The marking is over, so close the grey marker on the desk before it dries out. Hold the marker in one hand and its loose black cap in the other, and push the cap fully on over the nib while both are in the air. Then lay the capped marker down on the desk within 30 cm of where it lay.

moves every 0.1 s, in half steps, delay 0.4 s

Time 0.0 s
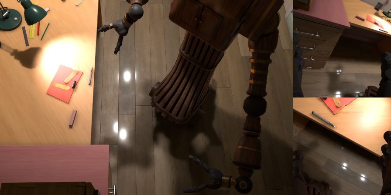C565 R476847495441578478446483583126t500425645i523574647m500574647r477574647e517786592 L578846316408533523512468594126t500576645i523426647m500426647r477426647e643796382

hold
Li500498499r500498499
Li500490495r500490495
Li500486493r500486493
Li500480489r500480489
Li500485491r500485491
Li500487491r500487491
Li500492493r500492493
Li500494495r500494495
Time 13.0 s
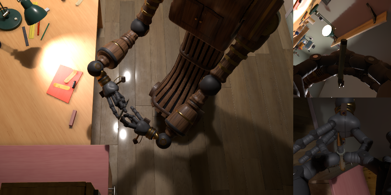C565 R501839392561540432480425438005t500487629i523577645m500509630r477578645e517822500 L497846385413494549472425440020t500520629i523398629m500483630r477398629e598808412

hold
hold
hold
hold
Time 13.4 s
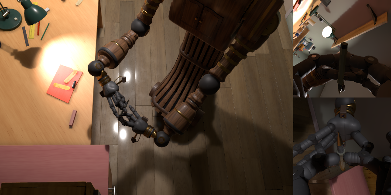C565 R501839391561540432480425437005t500487629i523577645m500509630r477578645e517822500 L496846386413494549472425440021t500521629i523397629m500481631r477397629e598808412

Lt500495500m500505500
hold
Lt500495500m500505500
Lt500496500m500505500
Lt500497500m500505500
Lt500497500m500505500
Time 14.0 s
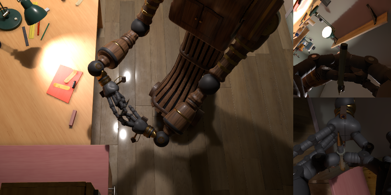C565 R501839392561540432480425438005t500487629i523577645m500509630r477578645e517822500 L495846386413494549472425440015t500518629i523397629m500485631r477397629e598808412

Lt500499500m500505500
Lt500497497i500501501m500506496r500501501
Lt500491493i500504503m500515489r500504503
Lt500485489i500507506m500522482r500507506
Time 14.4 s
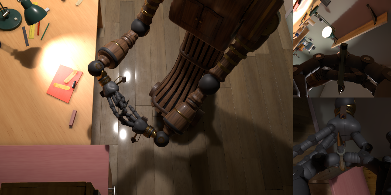C565 R501839392561540432480425438005t500487629i523577645m500509630r477578645e517822500 L496846386413494549472425440008t500515630i523397629m500489631r477397629e598808412

Li500506505m500522483r500506505
Lt500485491i500506505m500523483r500506505
Li500506505m500524483r500506505
R502498504 L503496501i500507505r500507505
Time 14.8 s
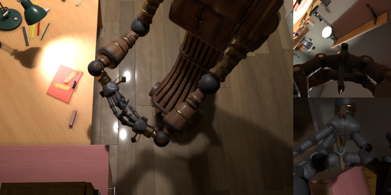C565 R501839391561540432480425438005t500487629i523577645m500509630r477578645e517822499 L496846386413494549472425440004t500513628i523400631m500491630r477400631e598808412

Lm500524482
hold
Li500503502r500503502
R501500497
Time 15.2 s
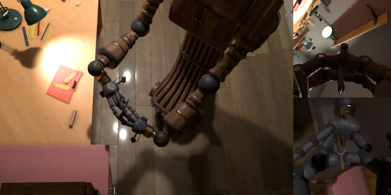C565 R501839392561540432480424438005t500487629i523577645m500510630r477578645e517822500 L496846386413494549472425440003t500512628i523408638m500491630r477408638e598808412

L502498499
R501498502
R499500503
R499500503
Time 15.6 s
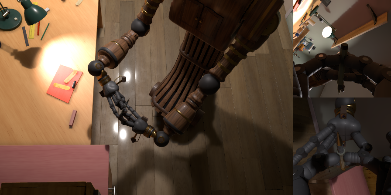C565 R501839391561540432480425437005t500487629i523577645m500510630r477578645e517822499 L496846386413494549472425440003t500512628i523412641m500491630r477412641e598808412

hold
Rr500499500 L500498500
Rt500503498m500494497
Rt500499500m500500501r500501500
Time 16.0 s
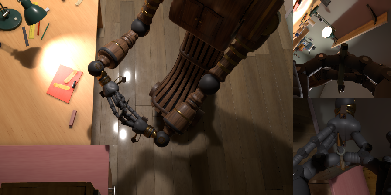C565 R501839392561540432480425438005t500487629i523577645m500510630r477578645e517822499 L496846386413494549472425440003t500512628i523413641m500491630r477413641e598808412

Rt500498500m500502500r500501500
Rt500497500m500503500
Rt500496500m500504499
Rt500493500i500509496m500508499r500508496
Ri500514493m500506500r500514492
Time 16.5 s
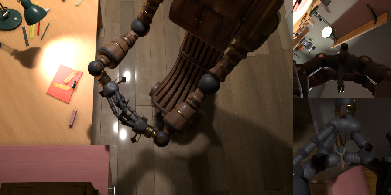C565 R501839392561540432480425437008t500486629i523577645m500512631r477579645e517822500 L496846386413494549472425440003t500512628i523413641m500491630r477413641e598808412

Rt500496500i500517490r500514492
Ri500515490r500513491
Ri500511492r500511492
Ri500508494r500508493
Rr500505496
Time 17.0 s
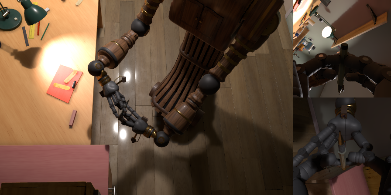C565 R501839392561540432480425437020t500480629i523587640m500518630r477588640e517822500 L496846386413494549472425440003t500512628i523413641m500491630r477413641e598808412

R499498503
R494496507i500501499
R486492513499500503500
R476488521
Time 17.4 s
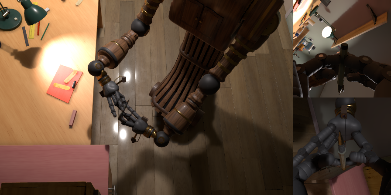C565 R501839392561540432480425437022t500479629i523602630m500518631r477601630e517822500 L496846386413494549472425440003t500512628i523413641m500491630r477413641e598808412

R466492528498498510500
R454502531494498522500 L501498502
R444512531493496534500
R434524533492494543500
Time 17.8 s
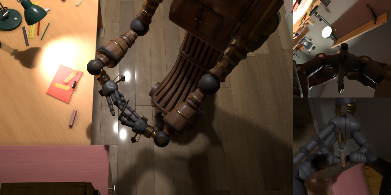C565 R499838393561540432481424438022t500479629i523602630m500519631r477603629e514821502 L496846385413494549472425440003t500512628i523413641m500491630r477413641e598808412

R430532534492492547500 L498500501496502502500
R430536539493490549500 L496498502490504502500
R429538542495488550500 L495496504478506501500
R430540545497486549500 L494496502464510502500
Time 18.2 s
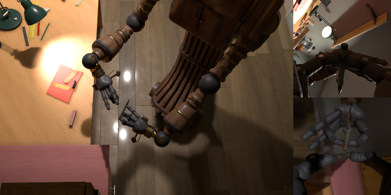C565 R485840401552551431502419441022t500479629i523601630m500519631r477602629e508820509 L496846386413494549472425440003t500512628i523413641m500491630r477413641e598807412

R431540547497484549500 L494498501457512506500t500486491m500524480
R431542547499482548500 L493496499450514506500
R430544550503480547500 L494498496448516505500
R430544554505478548500 L494498492448518505500
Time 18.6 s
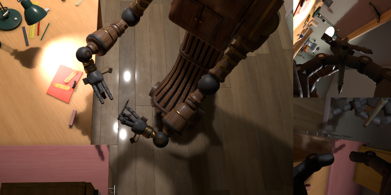C565 R471848409538564433533423446022t500479629i523601631m500519631r477602629e502818516 L495846386415499552471418451003t500512628i523413641m500491630r477413641e596806410

R430544556507478547500 L495498489448518505500
R431546558506476545500 L499498487450518504500
R432546560508474544500 L499496483450520504500
R433548562512474543500 L498496481450522504500
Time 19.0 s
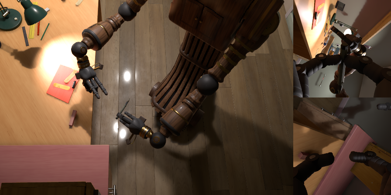C565 R453859422520577439570445454022t500479629i523601631m500519631r477602629e498816523 L493846385422519559472404495003t500512628i523413641m500491630r477413641e593802408

R436546558512476538500 L499496478452520505500
R442542553511476535500 L501496478456520504500
R455534543510480528500 L503496481466516502500
R471524528506488519500 L503496486478510501500
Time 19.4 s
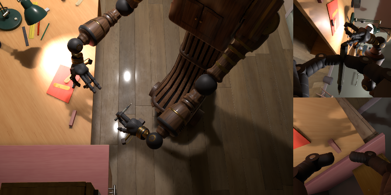C565 R439869434506584446590472466022t500479629i523601631m500519631r477602629e495813528 L493846382429537559478408531003t500512628i523413641m500491630r477413641e591799407

R486510517503494512500 L503498492487506501500
hold
R500500500 L500500500
R500500496 L501500497
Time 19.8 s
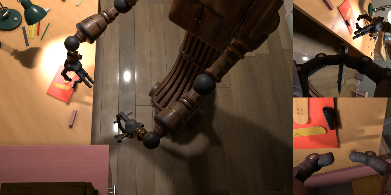C565 R427878445494588453598496480022t500479629i523601631m500519631r477602629e494812530 L493846378435553555486421559003t500512628i523413641m500491630r477413641e589797406

R500500496
hold
hold
L501498506
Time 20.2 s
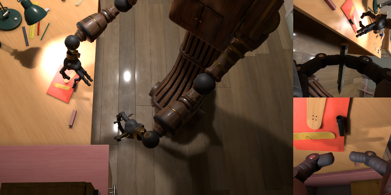C565 R426879447492588453598500482022t500479629i523601631m500519631r477602629e494812530 L493846377436554554488423563003t500512628i523413641m500491630r477413641e589797406

R502498504 L499500507
L500500504
hold
hold
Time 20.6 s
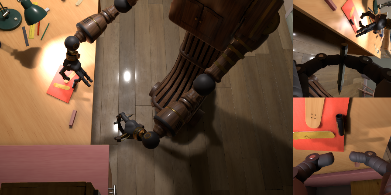C565 R426879446492588453598500482022t500479629i523601631m500519631r477602629e494812530 L493845377436554554487423562003t500512628i523413641m500491630r477413641e589797406

R502506499t500501500
R502516499502498499500
R501532497501496497500
R501542497499496498500
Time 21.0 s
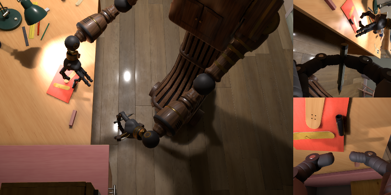C565 R426879447492588453598500482022t500479629i523601631m500519631r477602629e494812531 L493846378436554554487423562003t500512628i523413641m500491630r477413641e589798407

R504546498500496500500
R502542499
R502532499
R500522500500500500500
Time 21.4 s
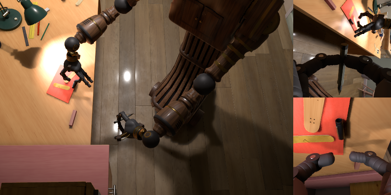C565 R427885446494588453599498484021t500480629i523601631m500519631r477602629e494813527 L493846378436554554487423562003t500512628i523413641m500491630r477413641e589798407

R500512500
hold
hold
R501500502
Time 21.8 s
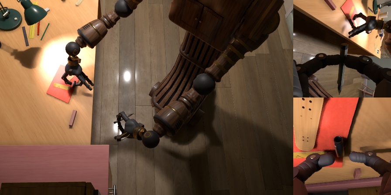C565 R427893446494588453599499486021t500480629i523601631m500519631r477602629e495814522 L493846378436554554487423562003t500512628i523413641m500491630r477413641e589798407

hold
hold
Rt500504500m500496500
Rt500505500m500495500 L501498502
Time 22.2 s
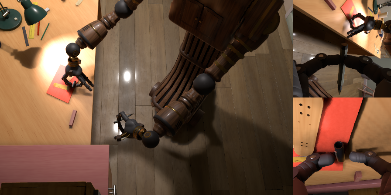C565 R427894446495588453599498485021t500480629i523601631m500519631r477602629e495814522 L493846378436554554487423562003t500512628i523413641m500491630r477413641e589798407

R500498500500500500500m500495500
R500500500t500504500m500495500
Rm500495500
Rt500503500m500495500
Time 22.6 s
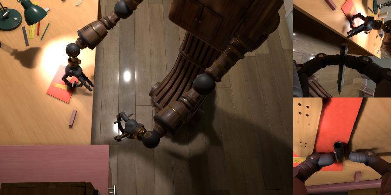C565 R427894446495588453599498486018t500481629i523601630m500517631r477602629e495814522 L494846377436554554487423562003t500512628i523413641m500491630r477413641e589798407

Rt500501498i500501499m500495497
Rt500507495i500498501m500486491r500497502 Lt500487492m500525479
Rt500513490i500495504m500478483r500494505
Rt500514491i500493505m500478483r500494505 L502500499
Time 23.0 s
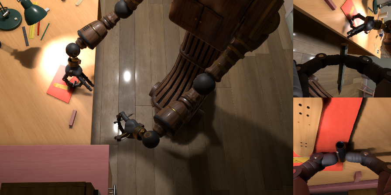C565 R427894446495588454599498486009t500485629i523601630m500512631r477602629e495814522 L493846377436554554488423562003t500512628i523413641m500491630r477413641e589797407

Rt500516490i500493506m500476482r500494505
Ri500492506r500494505
Rr500493505
R497502499i500492506r500494504
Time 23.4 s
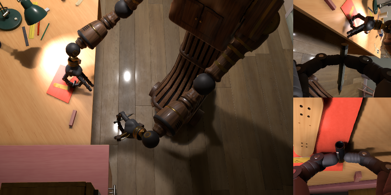C565 R427894446495588454599498486007t500486628i523598633m500510630r477598633e494814522 L493845378436554554488423562003t500512628i523413641m500491630r477413641e589798407

Ri500494505m500475482
Rr500496502
R498498501i500492506r500496502
R497494499m500475481r500496502
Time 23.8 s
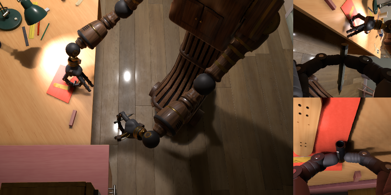C565 R427894446496588454599498486007t500486628i523597634m500510630r477590639e494814522 L493845377436554554488423562003t500512628i523413641m500491630r477413641e589798407

R499482498r500495502
R502470499500502500500
R511460495499508494500t500513492i500497502m500479486r500495503
R521456489499516487500t500509494i500497502m500484490r500493503
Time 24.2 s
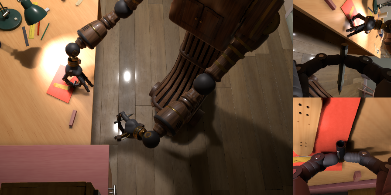C565 R427893446496588454599498486006t500486629i523594637m500510631r477585642e494813522 L493846377436554554487423562003t500512628i523413641m500492630r477413641e589798407

R538462477499530477500t500507496i500498501m500488492r500494502
R552472464498540466500r500498501 L501500497
R561480459498546460500t500508495i500501499m500486491
R562484458499550457500t500510494i500499500m500484489
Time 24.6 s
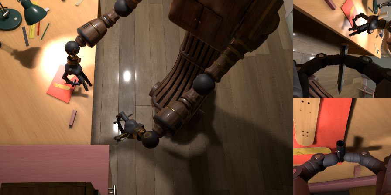C565 R429885445497589454598493479006t500486629i523588641m500510631r477579645e495814526 L493846378436554554488423562003t500512628i523413641m500492630r477413641e589798407

R564484462503552455500t500511493i500497501m500482487
R566482465504550455500t500513492i500496502m500479485r500500499
R566482465504550455500t500514491i500495502m500477483
R565484468507552456500t500516489i500495502m500475480
